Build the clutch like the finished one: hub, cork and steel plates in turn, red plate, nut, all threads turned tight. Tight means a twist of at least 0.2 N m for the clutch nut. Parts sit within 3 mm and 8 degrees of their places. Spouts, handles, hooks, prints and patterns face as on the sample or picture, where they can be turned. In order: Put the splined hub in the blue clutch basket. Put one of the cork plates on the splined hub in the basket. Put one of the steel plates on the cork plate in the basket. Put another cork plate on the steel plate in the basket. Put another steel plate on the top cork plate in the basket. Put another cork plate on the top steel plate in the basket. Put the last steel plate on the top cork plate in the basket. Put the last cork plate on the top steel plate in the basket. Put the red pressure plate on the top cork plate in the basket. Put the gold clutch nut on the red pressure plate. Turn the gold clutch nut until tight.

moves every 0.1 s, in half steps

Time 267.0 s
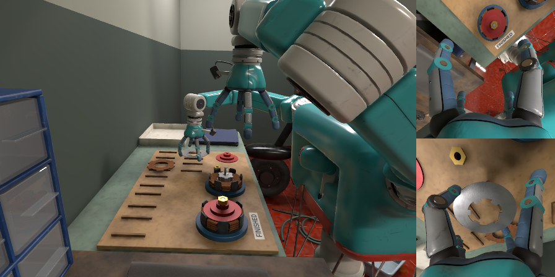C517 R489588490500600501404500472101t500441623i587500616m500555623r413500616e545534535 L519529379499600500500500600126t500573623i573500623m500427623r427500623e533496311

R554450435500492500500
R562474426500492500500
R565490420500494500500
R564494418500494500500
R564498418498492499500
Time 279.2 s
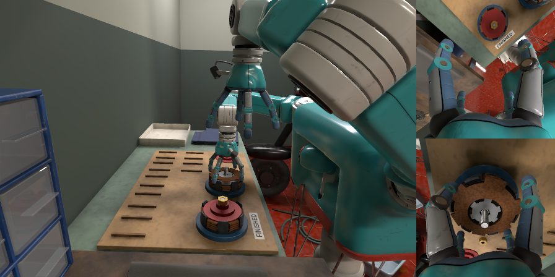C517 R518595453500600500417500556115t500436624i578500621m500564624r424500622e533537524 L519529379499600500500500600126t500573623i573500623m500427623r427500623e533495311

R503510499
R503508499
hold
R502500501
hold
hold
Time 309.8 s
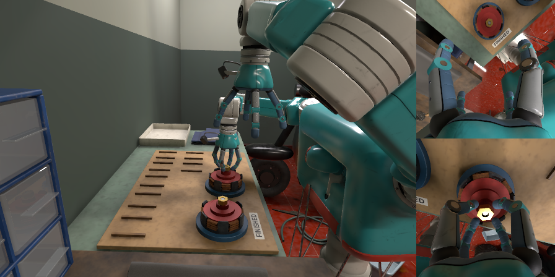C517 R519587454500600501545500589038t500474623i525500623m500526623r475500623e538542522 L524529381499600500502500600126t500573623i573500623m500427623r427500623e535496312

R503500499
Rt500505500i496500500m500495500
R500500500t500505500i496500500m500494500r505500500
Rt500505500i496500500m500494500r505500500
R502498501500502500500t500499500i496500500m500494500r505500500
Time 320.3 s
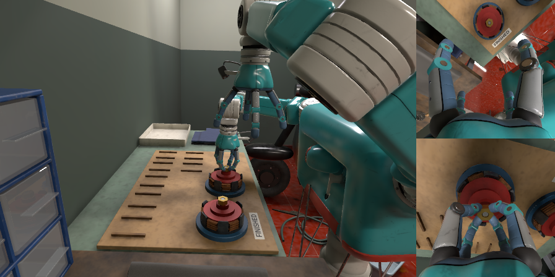C517 R519588454499600500442500419021t500483622i516500622m500517622r483500623e538540522 L524529381499600500502500600126t500573623i573500623m500427623r427500623e535496312

R502496501501608498500
R503496502500608500500
R503496502500608500500
R503496502498608499500
R503496502498608499500
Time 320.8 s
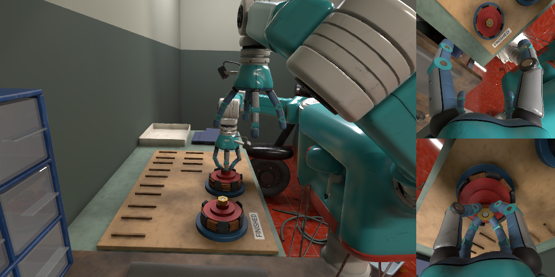C517 R519588454500600500401500514021t500482622i516500622m500517622r483500623e538538522 L524529381499600500502500600126t500573623i573500623m500427623r427500623e535496312

R503496502500608500500
R503496502500610500500
R503496502500610500500
R503496502500608500500e502488501
R502496501500604500500
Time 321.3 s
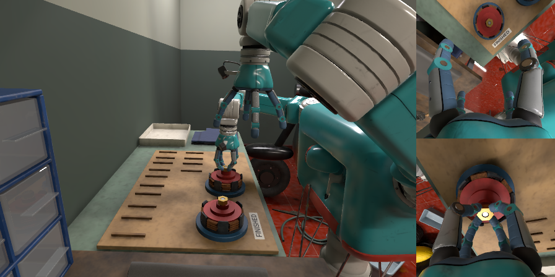C517 R519588454499600501458499591021t500482622i516500622m500516622r483500623e538537523 L524529381499600500502500600126t500573623i573500623m500427623r427500623e535496312

R502496501498586499500
R502496501498562499500
R503496499500534500500t500524484i466500474m499465472r536500472
Rt500524485i467500475m499466474r535500473
Rt500523486i468500476m499466475r534500474
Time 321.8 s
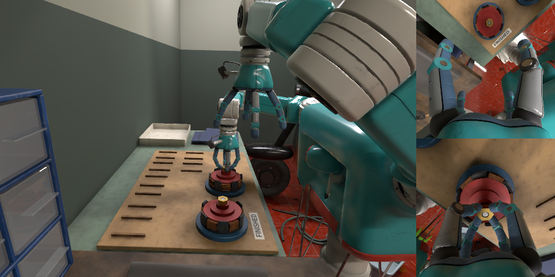C517 R519588454500600501495499600021t500482622i516500622m500517622r483500623e538536523 L524529381499600500502500600126t500573623i573500623m500427623r427500623e535496312

Rt500521487i470500479m499469477r532500477
Rm499469477
Rm499469477
Rm499469478
Rm499469478
Rt500516491i476500485m499475484r526500484
R503494499t500506497i491500496m500491496r510500496
R503494499500496500500t500499500i501500500m500501500r499500500
R503494499500478500500t500498500i502500500m500502500r498500500
R502494501500456500500t500497500i503500500m500503500r497500500
R502496501499428502500t500496500i503500500m500503500r497500500
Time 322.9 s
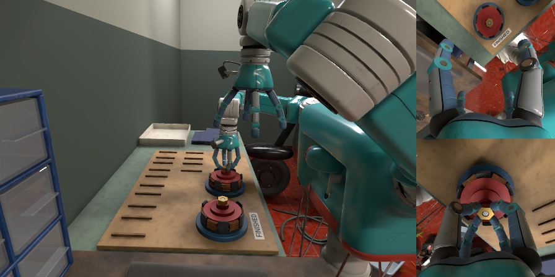C517 R519587454500600501484499599026t500480622i520500623m500519623r480500623e538536523 L524529381499600500502500600126t500573623i573500623m500427623r427500623e535496312

R502498501499406502500t500495501i506500500m500506500r494500500
R503498499502398501500i506500499
R503496499502394501500i504500500
R501496498500394500500
R500498500500394500500m500501500
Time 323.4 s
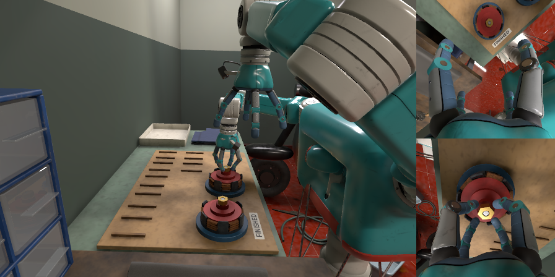C517 R519587454500600501410499543037t500475623i526500623m500525623r474500623e538538523 L524529381499600500502500600126t500573623i573500623m500427623r427500623e535496312

R500498500500394500500
R502498501500394500500i499500500e499498497
R503498499500394500500
R503496499501394503500
R501496498499394502500
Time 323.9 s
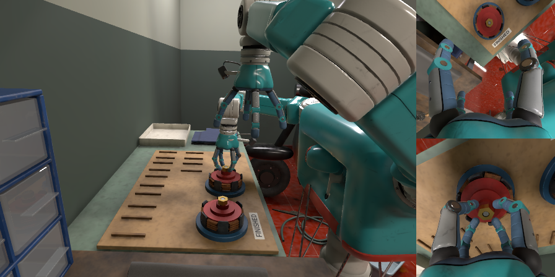C517 R519587454500600500409500458038t500475623i526500623m500525623r474500623e538538523 L524529381499600500502500600126t500573623i573500623m500427623r427500623e535496312

R502498501500396500500
R502498501502396501500
R502496501502394501500
R501496498500394500500
R501498498500396500500
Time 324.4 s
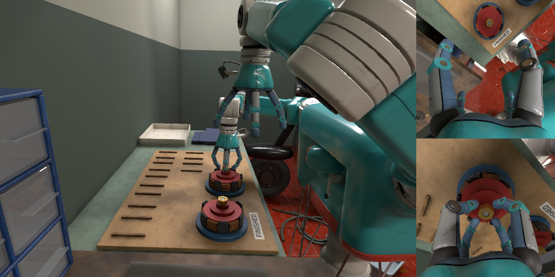C517 R519587454500600501493501400038t500475623i526500623m500525623r474500623e538540522 L524529381499600500502500600126t500573623i573500623m500427623r427500623e535496312

R502498501500396500500
R502498501499394502500
R502498501499392502500e502498501
R503496499502394501500
R503496499502396501500
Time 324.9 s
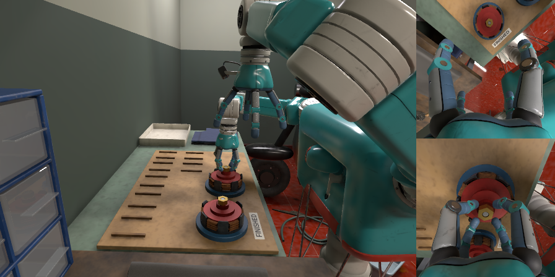C517 R519587454500600501578501437038t500475623i526500623m500525623r474500623e538541522 L524529381499600500502500600126t500573623i573500623m500427623r427500623e535496312

R501496498500396500500
R502498501500394500500
R502498501499394502500
R503498499499394502500
R501498498500396500500
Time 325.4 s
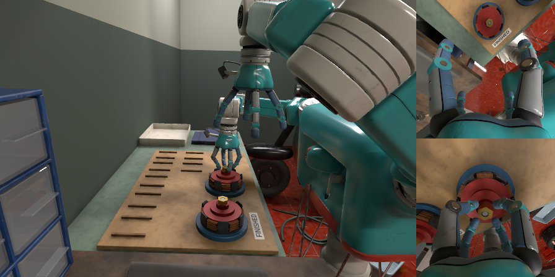C517 R519587454500600500596500529038t500475623i526500623m500525623r474500623e538542523 L524529381499600500502500600126t500573623i573500623m500427623r427500623e535496312

R501498498502396501500
R500496500501400503500
R502496501499416502500
R502496501500438500500
R502498501500466500500
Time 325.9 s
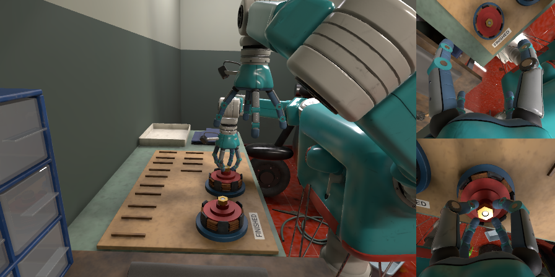C517 R519587454500600500546500589038t500475623i526500623m500525623r474500623e538543522 L524529381499600500502500600126t500573623i573500623m500427623r427500623e535496312

R503498499500488500500
hold
hold
hold
R500498500t500505500i495500500m500495500r506500500
hold
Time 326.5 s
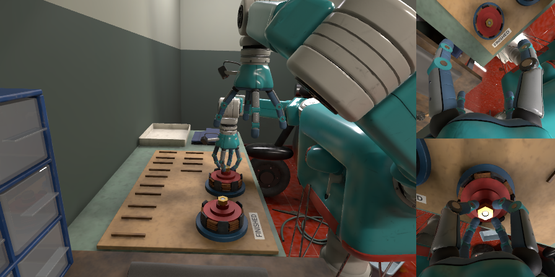C517 R519587454500600500541500591036t500475623i525500623m500525623r475500624e538543522 L524529381499600500502500600126t500573623i573500623m500427623r427500623e535496312

R500500500t500505500i495500500m500495500r506500500
Rt500505500i495500500m500495500r506500500
R503500499t500505500i495500500m500495500r506500500
R503498499500502500500t500501500i495500500m500495500r502500499
R502498501500514500500t500502499i498500499m500498499r504500498e502492504
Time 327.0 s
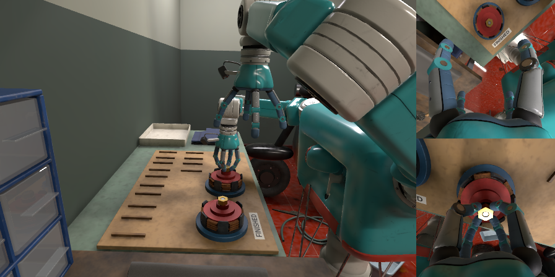C517 R519587454500600500542500591025t500481624i519500624m500519624r481500624e538544522 L524529381499600500502500600126t500573623i573500623m500427623r427500623e535496312

R502498501500530500500t500514492i480500489m500481489r521500488
R503498499500548500500t500526484i466500475m500467476r536500475
R503498499500564500500t500532476i459500463m500460464r543500462
R502496501500582500500m500461465r541500463
R502496501500596500500i460500465m500461466
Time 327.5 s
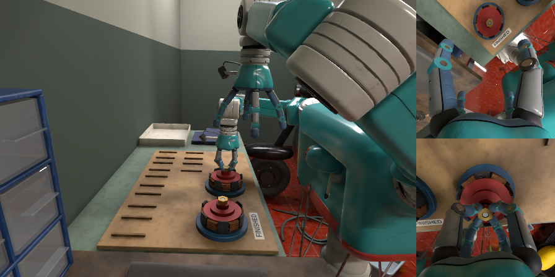C517 R519588454500600500585500553020t500483622i517500622m500516622r483500623e538543522 L524529381499600500502500600126t500573623i573500623m500427623r427500623e535496312

R502496501500604500500
R502496501500604500500
R502496501500604500500
R502496501500604500500e500490500
R502496501500606500500
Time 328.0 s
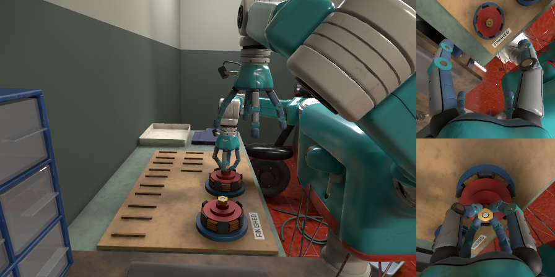C517 R519588454499600500592501462020t500483622i517500622m500517622r483500623e538542523 L524529381499600500502500600126t500573623i573500623m500427623r427500623e535496312

R502496501501606498500
R502496501499604497500
R502496501500606500500
R502496501500604500500
R502496501500604500500
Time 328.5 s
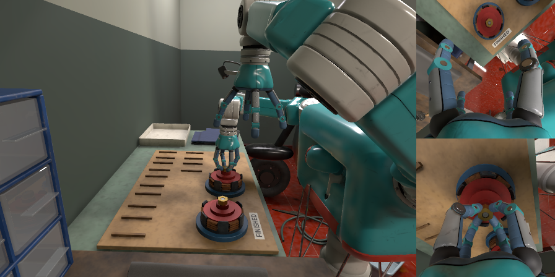C517 R519588454500600501521501402020t500483622i517500622m500517622r483500623e538541522 L524529381499600500502500600126t500573623i573500623m500427623r427500623e535496312

R502496501500606500500
R502496501500604500500e500492500
R502496501498604499500
R502494501498606499500
R502494501498606499500
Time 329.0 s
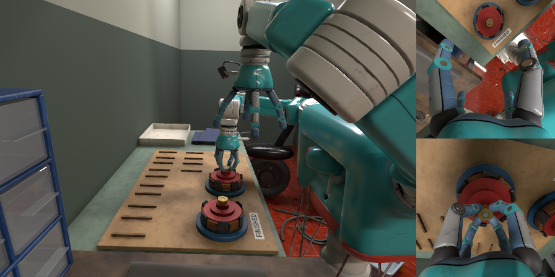C517 R519588454500600500432500426020t500483622i517500622m500517622r483500623e538540523 L524529381499600500502500600126t500573623i573500623m500427623r427500623e535496312

R502496501500606500500
R502494501500604500500
R502494501500604500500e502490504
R502496501498604499500
R502496501498604499500
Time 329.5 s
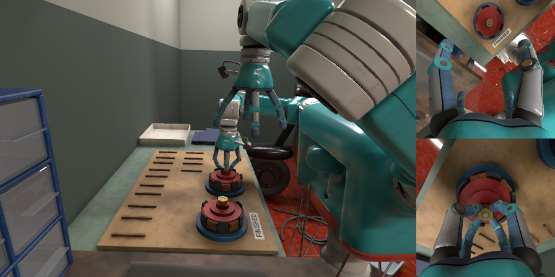C517 R519588454500600500401500512020t500483622i517500622m500517622r483500623e538539523 L524529381499600500502500600126t500573623i573500623m500427623r427500623e535495312

R502494501500606500500
R502494501500604500500
R502494501500592500500
R502494501500578500500
R502494501500558500500e502490504
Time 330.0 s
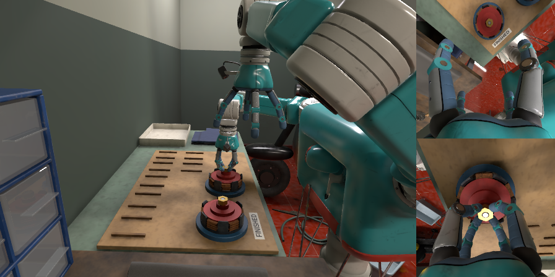C517 R519588454500600501440499580020t500483622i517500622m500516622r483500623e538539522 L524529381500600500502500600126t500573623i573500623m500427623r427500623e535496312

R502494501499542502500
R502494501499526502500
hold
hold
Rt500530478i460499464r541499464
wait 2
R502494501500498500500t500517491i476499486m500477487r525499486
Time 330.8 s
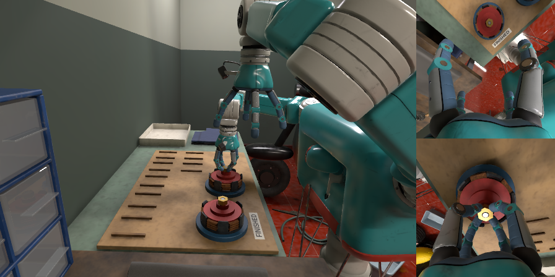C517 R519588454500600500451499587020t500483622i517500622m500516622r483500623e538538523 L524529381499600500502500600126t500573623i573500623m500427623r427500623e535496312

R502494501500494500500t500500499i499500500m500499500r501500500
R502492501500496500500t500499500i501500500m500501500r499500500
R502490501t500498500i502500500m500502500r498500500
R503482499t500498499i502500499m500503499r497500499
R503472499t500493499i507500499m500508499r492500499
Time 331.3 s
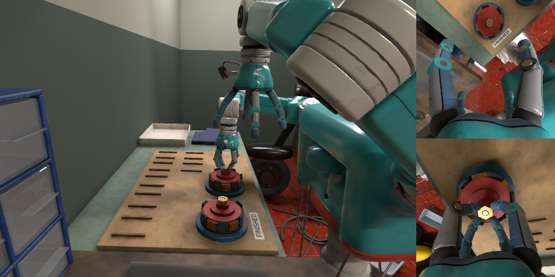C517 R519587454500600500448500586026t500480623i520500623m500519623r480500623e539537523 L524529381499600500502500600126t500573623i573500623m500427623r427500623e535496312

R503454499t500483500i517500499m500517500r483500499
R500434500t500480501i520500500m500521501r480500500
R500422500
R503418499
R503420499
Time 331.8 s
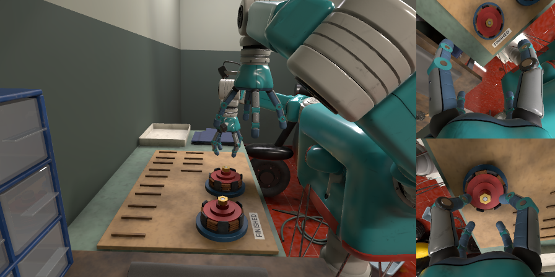C517 R519570454500600500449500586067t500459623i540500623m500540623r460500623e539528522 L524529381499600500502500600126t500573623i573500623m500427623r427500623e535496312

R501428498
R500446500
R503466499
R502482501
hold
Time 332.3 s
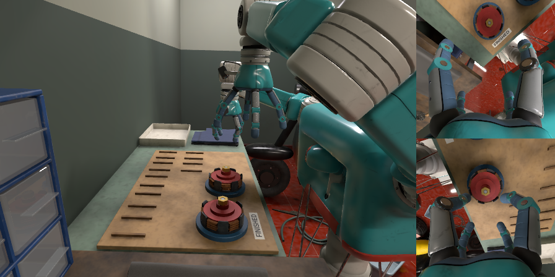C517 R519558454500600500449500586069t500459623i541500623m500541623r459500623e539522520 L524529381499600500502500600126t500573623i573500623m500427623r427500623e535496312

hold
hold
hold
hold
hold
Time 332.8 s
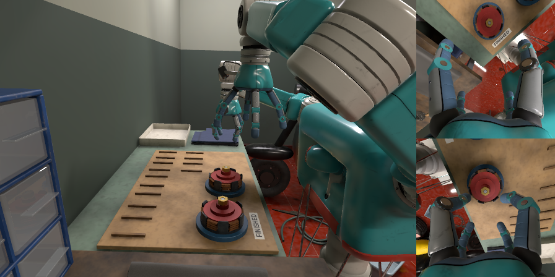C517 R519558454500600500449500586069t500459623i541500623m500541623r459500623e539522520 L524529381499600500502500600126t500573623i573500623m500427623r427500623e535496312

hold
hold
hold
hold
hold
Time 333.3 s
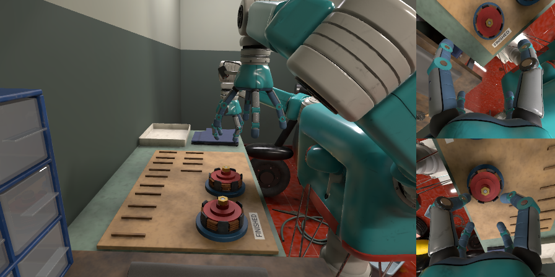C517 R519558454500600500449500586069t500459623i541500623m500541623r459500623e539522520 L524529381499600500502500600126t500573623i573500623m500427623r427500623e535496312

done
